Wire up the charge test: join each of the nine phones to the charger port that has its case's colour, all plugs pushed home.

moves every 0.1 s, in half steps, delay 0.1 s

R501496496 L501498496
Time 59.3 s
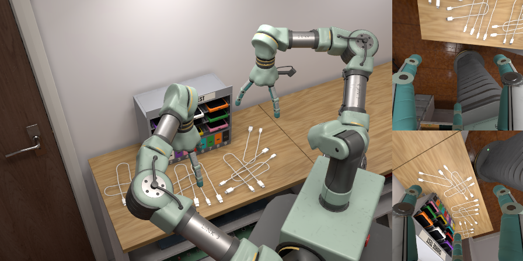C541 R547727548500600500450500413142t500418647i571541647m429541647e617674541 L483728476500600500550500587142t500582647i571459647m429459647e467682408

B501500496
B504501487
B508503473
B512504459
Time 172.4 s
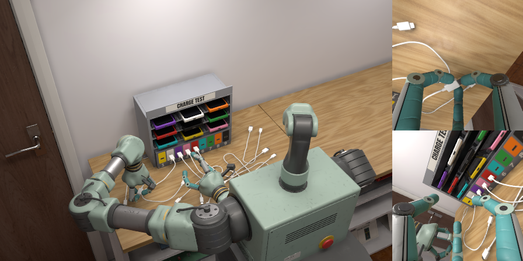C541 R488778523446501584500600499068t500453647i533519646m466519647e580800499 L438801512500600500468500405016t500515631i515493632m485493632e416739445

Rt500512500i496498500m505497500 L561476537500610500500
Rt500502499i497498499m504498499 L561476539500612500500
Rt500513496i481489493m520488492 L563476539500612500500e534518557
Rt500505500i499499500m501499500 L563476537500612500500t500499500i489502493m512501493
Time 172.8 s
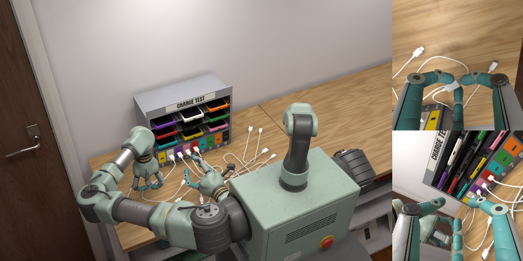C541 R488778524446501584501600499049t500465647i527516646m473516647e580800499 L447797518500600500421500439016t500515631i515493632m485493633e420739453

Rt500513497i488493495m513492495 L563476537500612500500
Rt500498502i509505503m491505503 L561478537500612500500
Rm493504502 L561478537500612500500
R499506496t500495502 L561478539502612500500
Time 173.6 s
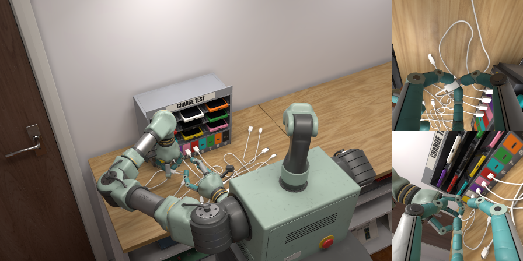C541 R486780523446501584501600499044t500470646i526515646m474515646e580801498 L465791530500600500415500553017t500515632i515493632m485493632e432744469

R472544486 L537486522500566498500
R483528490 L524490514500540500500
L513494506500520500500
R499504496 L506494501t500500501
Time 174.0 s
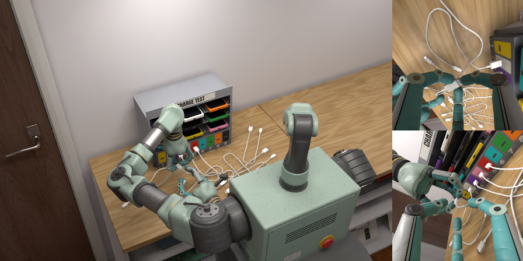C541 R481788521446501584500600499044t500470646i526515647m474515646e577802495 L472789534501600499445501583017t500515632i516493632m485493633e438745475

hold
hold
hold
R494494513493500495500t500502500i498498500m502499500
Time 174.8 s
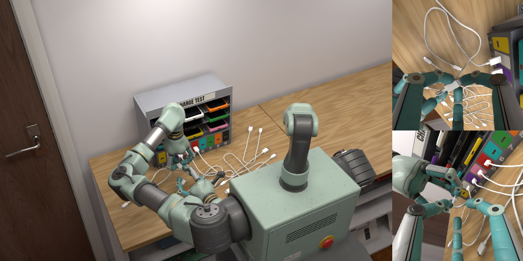C541 R479788524447508584504600494037t500474646i523513647m477513646e575801496 L472788535501600499446501584017t500515632i516493632m485493633e438745476

R484498530495500495500t500505500i495497500m504498500
R489498519t500505500i495497500m504498500
R494498511t500505500i495497499m504498500
R497498506t500505500i495497499m504498500
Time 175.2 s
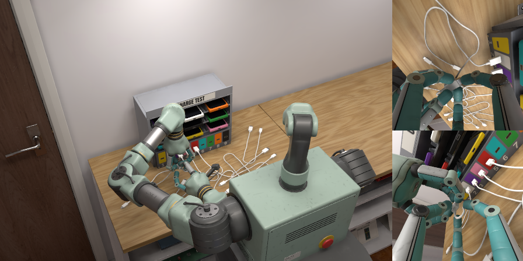C541 R476788529447513584508599490026t500480646i518510647m481511646e572798499 L472789535501600499446501584017t500515632i516493632m485493633e438745475

Rt500505500i495497500m504498500
Rt500505500m504498500
Rt500499500i496498500m504498500
Ri495497500m504497500
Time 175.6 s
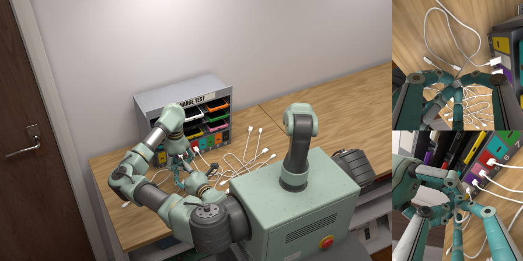C541 R475788530447513584508599490015t500485647i512507647m485509646e571798499 L472789535501600499446501584017t500515632i516493632m485493633e438745475

Ri499499499m504497500
Rm504497500
Ri501500499m504498500
Rt500501499i498499499m501499499 Li488501493
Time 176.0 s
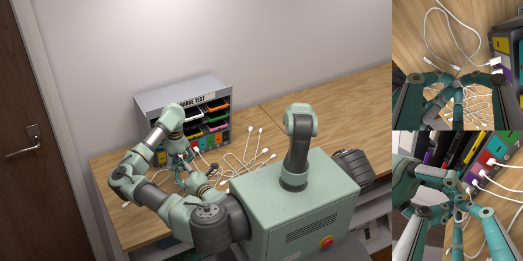C541 R475788530447513584508599489012t500483647i511506646m490506647e571798499 L472789535501600499446501584017t500515632i516493632m485493633e438745475

Rt500516492i481489488m518490487
Rt500529482i466480471m532481470
Rt500536474i461477457m538477457 Lt500496496i491504494m509504494
Rm536478459
Lt500497497
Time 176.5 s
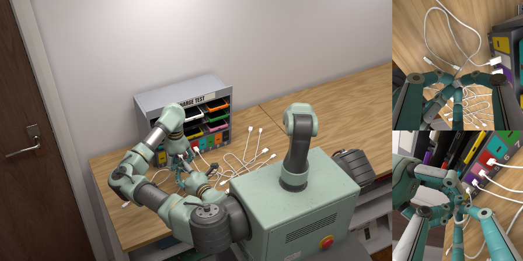C541 R475788530447513584508599489003t500486645i505505644m495505644e571798499 L472789535501600499446501584017t500515632i516492632m485492633e438745475

Rt500533475i465477460m535478460 Li491503495
L500492500t500499500i495501498m504502498
L498484502t500501500i500499500m500499500
L484472500t500502500i502499500m499499500
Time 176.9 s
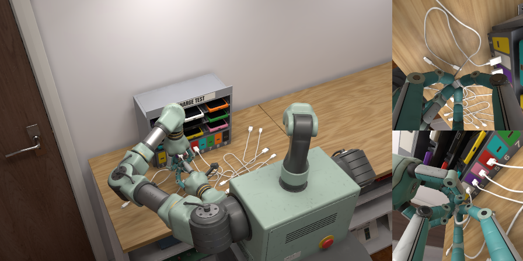C541 R475788530447513584508599490002t500487645i505505644m495505644e571798499 L472788535501600499446501584016t500514631i515493632m485493633e438745476

L465460493500502500500t500504500i503498500m497498500
L440464481500510500500t500505500i504497500m497498499
L422474469500524500500t500510501i508495500m494495499
R495502503500502500500 L415490461500546500500t500514503i510493500m490493500
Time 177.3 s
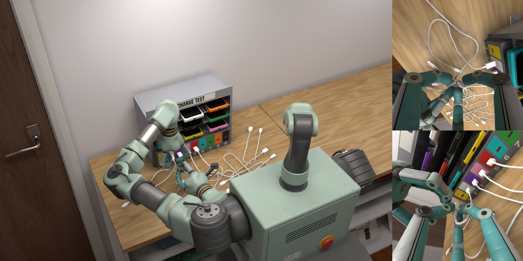C541 R475788530447513584508599489002t500487645i505505644m495505644e571798499 L466784534501600499448501586024t500519631i518491632m482491632e435742474

R485512508500506502500 L417506458500568500500t500512502
R465526521498514502500 L423518461502588500500
R445544534498520502500 L427526461502598500500t500502499i502498500e479542450
R436550549498520502500 L430528464502602500500e479534452
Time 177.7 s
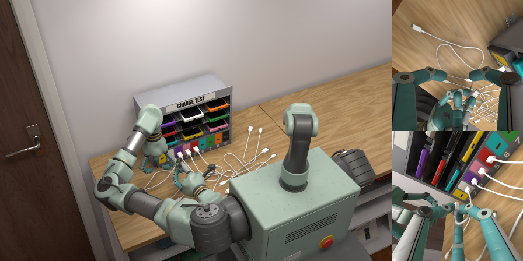C541 R472791532450514586507599489002t500487645i505505644m495505644e569798498 L453785528501600500482500598047t500532633i527485632m473485633e429744466

R439548558498518500500 L434526464500600502500
R454538556 L446522470500586502500
R469524546e462470515 L461516476500568502500e492518473
R485512532e479476517 L478510485500544500500e492508483
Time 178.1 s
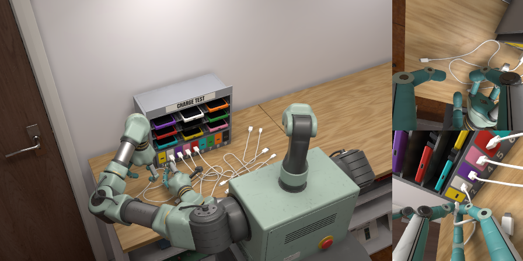C541 R462799541459514590506599487002t500487645i505505644m495505644e558794496 L442789522500600500533500594047t500532632i528484632m473484633e426750458

hold
hold
L500498498
hold
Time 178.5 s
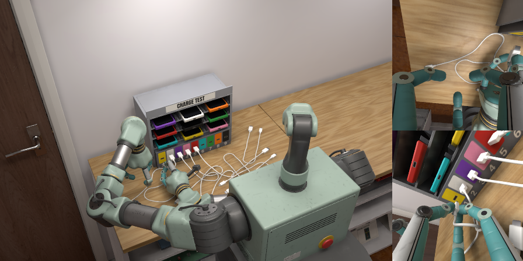C541 R461800544459515590506599487002t500487645i505505644m495505644e555791497 L440791521501600500546500589047t500532632i528484632m473484633e425750455

hold
R502498500
R497498510502504500500
R491500519502508498500
R488498525
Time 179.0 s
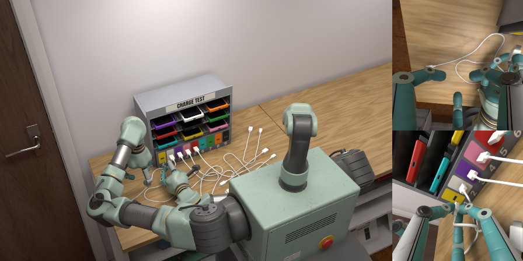C541 R460800545460514591506599487002t500487645i505505644m495505644e554790497 L440791521501600500546500589047t500532632i528484632m473484633e425750455

R488498525
R493496523
R495496520
R495496520
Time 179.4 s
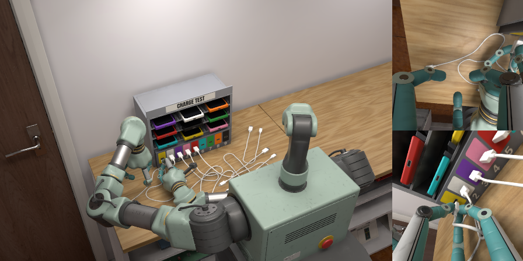C541 R459801548462514592507599487002t500487645i505505644m495505644e551788498 L440791521501600500546500589047t500532632i528484632m473484633e425750455

R495496521
R494498527
R493498533
R490498541
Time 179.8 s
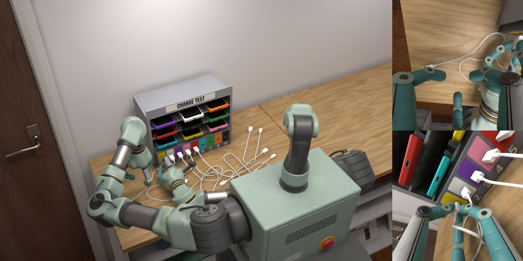C541 R458800550462514591507599488002t500487644i505506644m495505644e550787498 L440790521500600500546500589047t500532632i528484632m473484633e425750455

R490498543
R492498543t500531477
hold
R496496528
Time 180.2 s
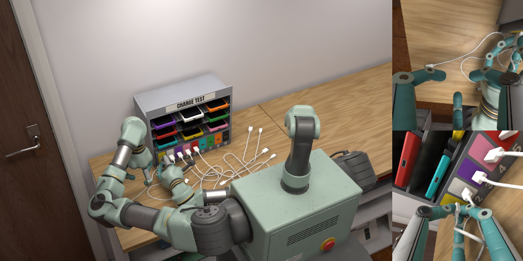C541 R457800552462514591506599487002t500489643i505507644m496507644e549786499 L440790520500600500546500589047t500532632i528484632m473484633e425750456

R499496518
R500496512
R503496507
R503496507i465476459
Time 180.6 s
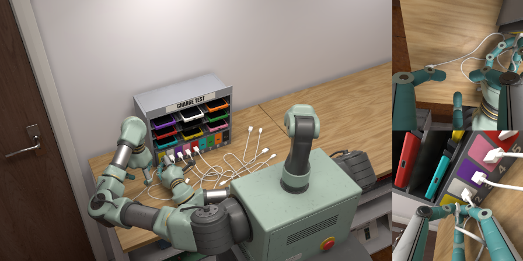C541 R457801552462514591507599487003t500489643i505507644m496507644e550786499 L440791521501600500546500589047t500532632i528484632m473484633e425750456

hold
hold
hold
hold
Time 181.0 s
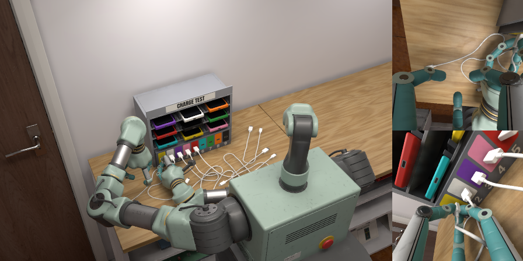C541 R457801552462514591507599487003t500489643i505507644m496507644e550787499 L440790521501600500546500589047t500532632i528484632m473484633e425750456

hold
R503496507t500524484i470479468m530479469
R504494501t500497500i495493493m504494494
R510490487t500464505i534516504m465516504
R516484470498500500500t500456505i548524503m452524503
R526474443490500497500t500452501i556529500m451526502
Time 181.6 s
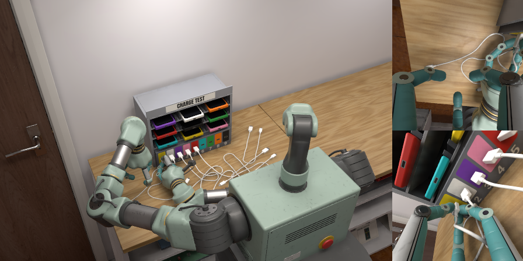C541 R458801551462514591507599487011t500481645i507507643m492507643e550787499 L440791521501600500546500589047t500532632i528484632m473484633e425750455

R537470423481500493500t500475498i546524493m471516499 L507494497
R548460408467500489500i534517490m489506498e519530468 L512496500502490502500
R558456405462496486500t500499500i525513491e517524478 L520498505502476502500
R569446415465484489500i514507494e538524499 L535502511500452500500
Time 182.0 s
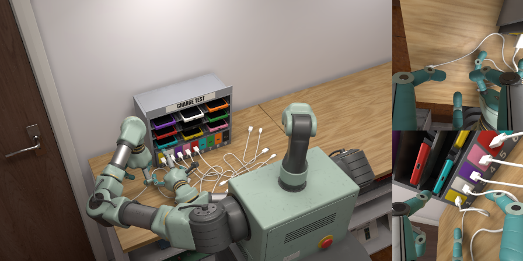C541 R462797541462523590509597479116t500437646i562536644m446531647e554792495 L440791521500600500545500589047t500532632i528484632m473484633e425750455

R583442431478470497500i505502498e570528520 L548506517500430500500
R598434451495456507500i498499501e613526555 L559510523500412500500
R612432466510448516500i496497502e653512589 L567510526500402500500
R617428472521444523500i489494505e678490610 L571510526500396500500
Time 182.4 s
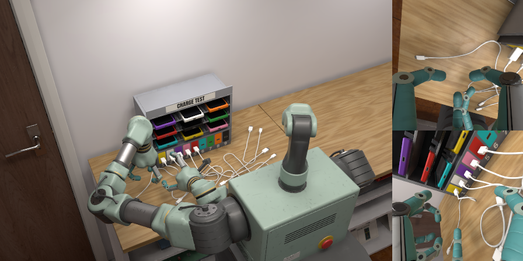C541 R473789529452537580516593467122t500437647i571540640m446531646e564796497 L446792523500600500515500599047t500532632i528484632m473484633e426749458

R617428476529442526500i486493505 L571510526500392500500
R612430478532446529500i487494504 L569512526500392500500
R604436479534450529500 L569512524500392500500
R586448480529460526500i496498501 L569512524500392500500
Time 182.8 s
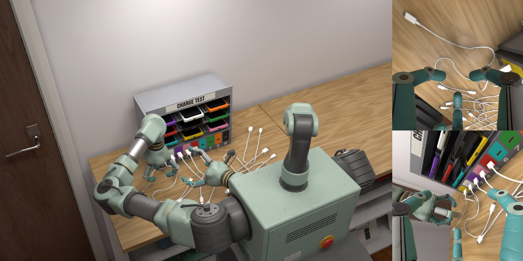C541 R490778525427520565512598483113t500437647i559534645m446531646e592793514 L457794528500600500459500591047t500532632i528484632m473484633e429746464

R563462483521470519500 L571512524500390500500
R538476489514482512500 L571512524500390500500e536490546
L569512526502392500500e538492546
R507494497 L567512526502396500500e538492544
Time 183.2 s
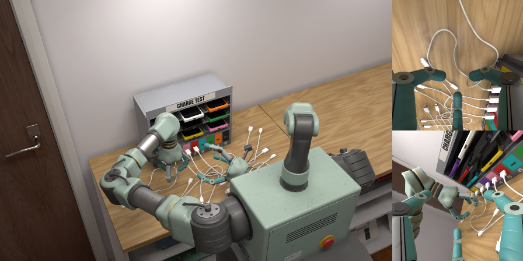C541 R501770523414502552502600498110t500437647i555532646m446531646e612785522 L468796532500600500415500553047t500532632i528484632m473484633e433743471

L561510523500402500500e536488542
L550508517500420500500e532492533
L537504511500442500500
L521500505500466500500
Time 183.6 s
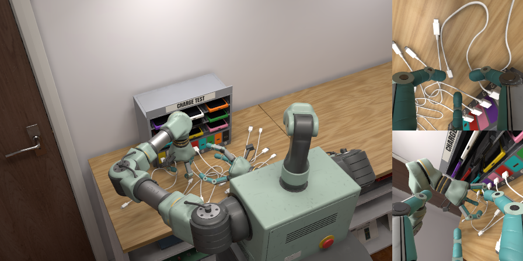C541 R502770522414501550500600499110t500437647i555532646m446531646e614784522 L477799536500600500400500502047t500532632i528484632m473484633e439741477

hold
L504498499
hold
hold
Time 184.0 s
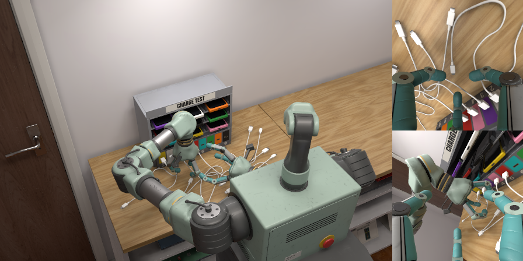C541 R502770522414501551500600499110t500437647i555532646m446531646e614784522 L480799537500600500401500487047t500532632i528484632m473484633e440741479

R508496501t500503499i496497500m504498500 L508498499502498500500
R518496505t500510499i489493500m511494500 L516498500502496500500
R523496509t500510500i489493500m511494500 L522498501502494500500
R525498510t500509500i489494500m511494500 L522498503500494500500
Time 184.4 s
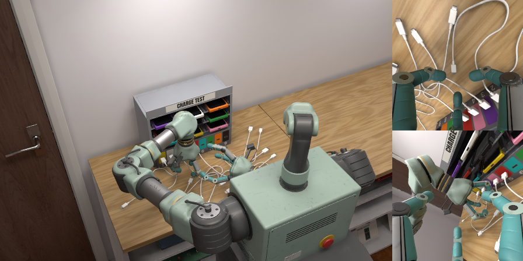C541 R503770523414501551500600499097t500443646i549528646m452528646e615784522 L481799537500600500401500486047t500532632i528484632m473484633e441741479

R519498507t500505500i489494500m511494500 L516496502
Rt500504500i489494500m511494500
Rt500505500i490494500m510494500
Rt500510500i490494500m510494500
